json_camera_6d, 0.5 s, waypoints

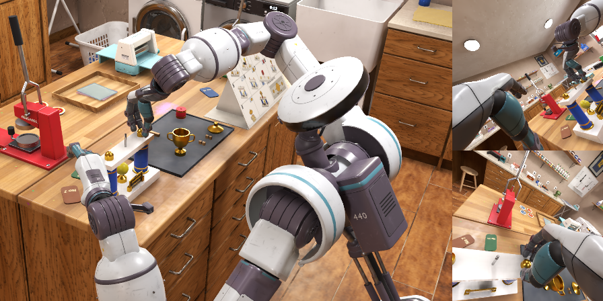R -258 -67 1851, -7 86 51, -62 -44 65, 25, tips 22 35 152, 34 81 154, 8 81 154. L -353 73 1518, -43 21 88, 26 96 -10, 119, tips 21 14 152, 30 -130 154, 6 -130 154. Base. Camera 1081, 8 -86 -51
{"right": {"position": [-0.258, -0.067, 1.851], "rotation": [-0.783, 0.269, -0.560, -0.617, -0.443, 0.650], "gripper": 0.025, "thumb": [0.022, 0.035, 0.152], "index": [0.034, 0.081, 0.154], "middle": [0.008, 0.081, 0.154]}, "left": {"position": [-0.353, 0.073, 1.518], "rotation": [0.862, -0.191, 0.469, 0.265, 0.960, -0.095], "gripper": 0.119, "thumb": [0.021, 0.014, 0.152], "index": [0.030, -0.130, 0.154], "middle": [0.006, -0.130, 0.154]}, "base": [0.000, 0.000, 0.000]}

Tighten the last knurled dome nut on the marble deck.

{"right": {"position": [-0.256, -0.067, 1.853], "rotation": [0.068, 0.510, -0.857, -0.994, -0.034, -0.100], "gripper": 0.031, "thumb": [0.021, 0.033, 0.154], "index": [0.034, 0.084, 0.155], "middle": [0.009, 0.084, 0.154]}, "left": {"position": [-0.353, 0.073, 1.518], "rotation": [0.862, -0.191, 0.470, 0.266, 0.959, -0.097], "gripper": 0.119, "thumb": [0.021, 0.013, 0.152], "index": [0.030, -0.130, 0.154], "middle": [0.006, -0.130, 0.154]}, "base": [0.000, 0.000, 0.000]}
